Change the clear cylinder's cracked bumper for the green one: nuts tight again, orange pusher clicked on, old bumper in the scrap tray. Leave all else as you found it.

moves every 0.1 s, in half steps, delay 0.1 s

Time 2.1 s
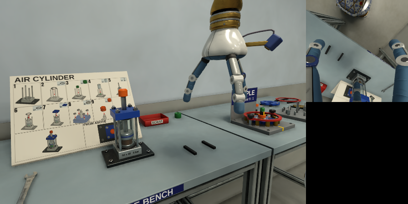C511 R538519348500600500413500450142t500418647i571541647m429541647e610426324

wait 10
B501503500
B504512500
B507523500
B510534500
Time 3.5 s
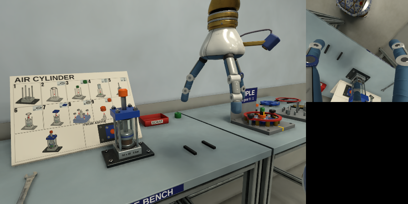C511 R534519347500600500413500450142t500418647i571541647m429541647e605426322

B513543501
B516551501
B517556500
B517558500
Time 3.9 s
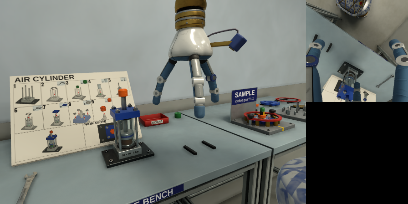C511 R516519343500600500413500450142t500418647i571541647m429541647e591426319

B517556501
B516552501
B515547500
B512539500
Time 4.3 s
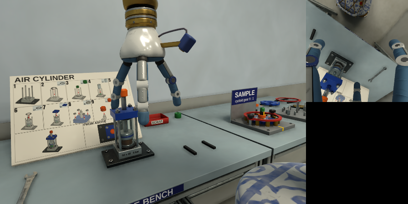C511 R493519337500600500413500450142t500418647i571541647m429541647e567426313

B509528500
B505516500
hold
hold
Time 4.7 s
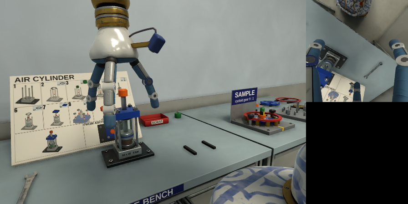C511 R482519335500600500413500450142t500418647i571541647m429541647e554426311

hold
hold
R500492500500504500500t500502500i498499500m502499500
R500484500500510500500t500508500i493496500m507496500
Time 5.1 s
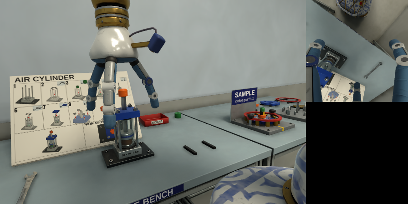C511 R482519335500600500413500450142t500418647i571541647m429541647e554426310

R500472500500520500500t500512500i490494500m510494500
R500464500500528500500t500511500i491495500m509495500
R500458503500532500500t500508500i491495500m509495500
R499458509500536500500t500506500i491495500m509495500
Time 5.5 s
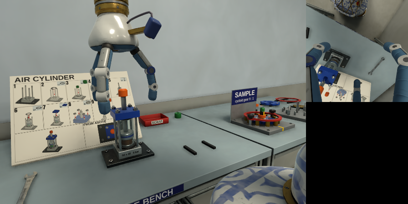C511 R482511335500600500405500467120t500432647i559534647m441534647e556426308

R497460515500536500500t500505500i491495500m509495500
R498466520500536500500t500505500i491495500m509495500
R497474525500538500500t500507500i491495500m509495500
R495480531498538499500t500508500i491494500m509494500
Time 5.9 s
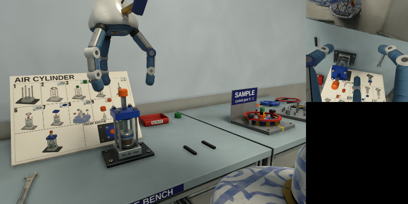C511 R482505338500600500400500491101t500438647i549529647m451529647e556426308

R495486538498536499500t500508500i490494500m509494500
R495492545500536500500t500508500i490494496m510494496
R493496549502538501500t500508500i490494492m510494492
R492498550500538500500t500508499i489494487m510494488
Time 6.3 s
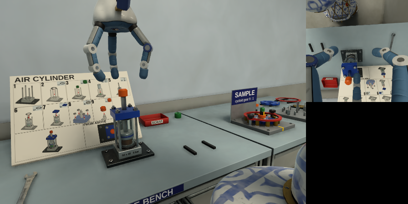C511 R481502346500600500402500518076t500448647i537521645m463521645e554426312

R493500551500536500500t500510496i491495489m510495489
R495500553500536500500t500511492i497498494m504498494
R493500551502538501500t500512489i497499498m503499497
R492500553503538500500t500511491i500500499m499500500
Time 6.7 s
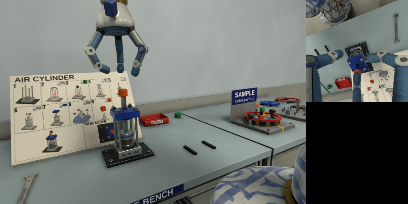C511 R479502357500600499410500544052t500461641i528516633m473516633e551428319

R492500553503536500500t500509498i493496496m506496496
R493500551500536500500t500496503i499499500m501499500
R493500551500538500500t500498500
R493500551502538501500t500501495
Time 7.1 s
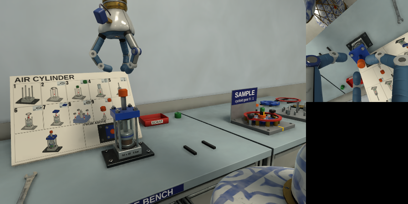C511 R478502368501600499425501567043t500467638i524514632m475514632e547431325

R493500551502536501500t500505496i495497498m505497498
R493502549502536501500t500509495i488493493m512493493
R495510538500534500500t500499500i500500499m500500499
R497516525500528500500t500498500i505503502m495503502
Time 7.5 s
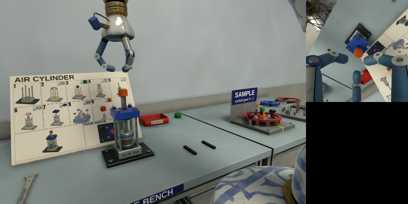C511 R476503379500600500446500584030t500473632i518510629m481510629e543434331

R499516512502520501500i508505504
R499512504502514501500
R500506500
hold
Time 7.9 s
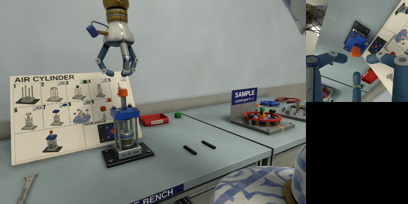C511 R476506381500600500458500591043t500470633i525515632m475514632e541435333

R500500500
hold
R500502500
R502514497
R503530495
R502548497
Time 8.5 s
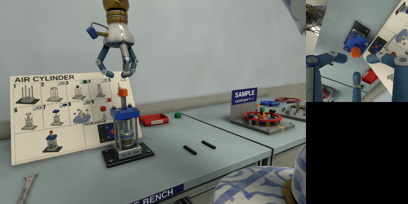C511 R476507381500600500458500591044t500470633i526515633m474514632e541435333

R502558497
R501552498
R501536498
R500518500
